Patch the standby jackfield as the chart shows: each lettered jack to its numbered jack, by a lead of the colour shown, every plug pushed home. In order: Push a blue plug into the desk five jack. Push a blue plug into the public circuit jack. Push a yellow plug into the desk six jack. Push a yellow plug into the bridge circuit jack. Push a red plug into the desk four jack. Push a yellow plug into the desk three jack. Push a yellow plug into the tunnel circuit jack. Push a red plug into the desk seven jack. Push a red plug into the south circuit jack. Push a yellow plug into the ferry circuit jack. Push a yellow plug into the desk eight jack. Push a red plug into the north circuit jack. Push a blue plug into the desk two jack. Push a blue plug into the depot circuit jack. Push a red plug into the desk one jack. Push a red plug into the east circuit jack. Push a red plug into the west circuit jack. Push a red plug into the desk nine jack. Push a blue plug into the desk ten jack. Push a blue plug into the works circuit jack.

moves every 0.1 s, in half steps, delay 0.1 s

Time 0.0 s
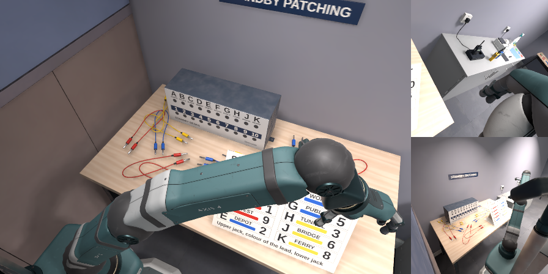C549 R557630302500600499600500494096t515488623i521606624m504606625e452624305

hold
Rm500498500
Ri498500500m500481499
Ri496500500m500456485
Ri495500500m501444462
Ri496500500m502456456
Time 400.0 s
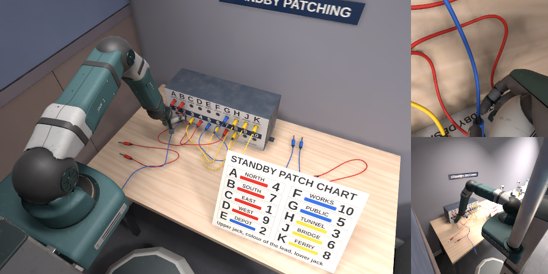C549 R456727469571552546431563535010t517529607i518564608m506544574e429598404

hold
hold
R501500501t500504500i500495500
hold
R501502501t500504500i501495500
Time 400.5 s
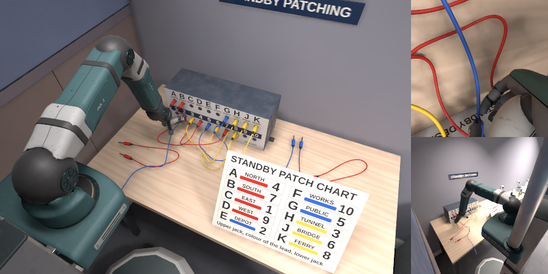C549 R456727468571552547431563536008t517530607i518563608m506543574e429598404

Rt500503500i501494500
Ri501495500
Rt500502500i500494500
Rt500502500i500494499
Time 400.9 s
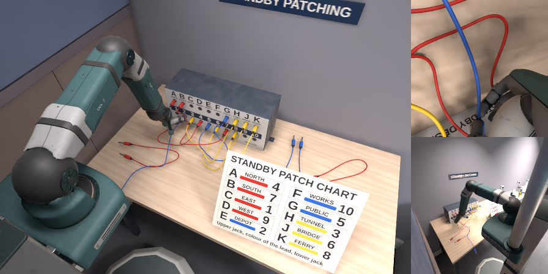C549 R456727469572552547431563536000t517535607i519556608m506543574e429598404

Rt500501500i500499500
Rt500504497i501494496m500500499
R501498501t501509494i502490493m500500497
R503498506t502513492i503486491
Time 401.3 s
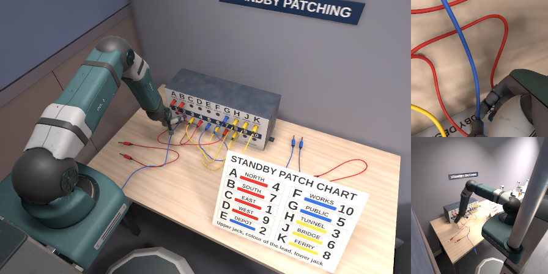C549 R456727468571552547431563536000t517535607i519555609m506543574e429598404

R506498508m500500497
R507498513m500500497
R509498517m500500497
R510498518m500500497
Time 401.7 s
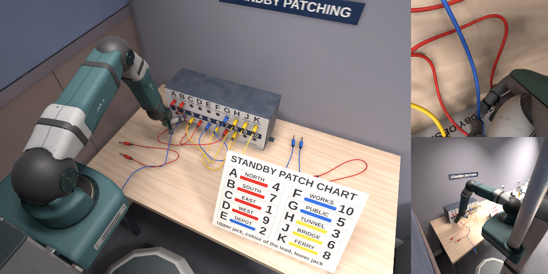C549 R456727469571552546431563535000t518535606i519554608m506543570e429598404

R511496523
R513496527501500499500m500500497
R516496530
R514494528m500500497
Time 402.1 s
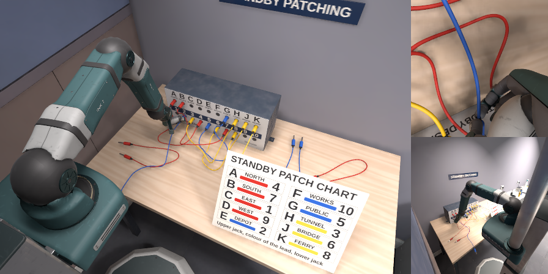C549 R456728469571553546431564535000t520535605i519554607m506543567e430599404

hold
hold
R510492521t499511495i502490495
R507492516t498503500i500499499m500500504
R506492511t498495502i499510501m500500508
